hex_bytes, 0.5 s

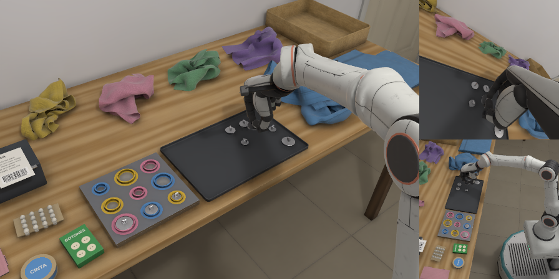R 137 693 870, 0 100 -1, -27 1 96, 0, tips 24 55 154, 26 76 157, 9 61 93, -14 58 83, -30 58 76. Camera 1529, 1 65 76, 100 -2 0

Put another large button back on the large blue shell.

D0A6247A87EB7EF718FF680080080080080080080181F7F07F68197F37F980B7F4
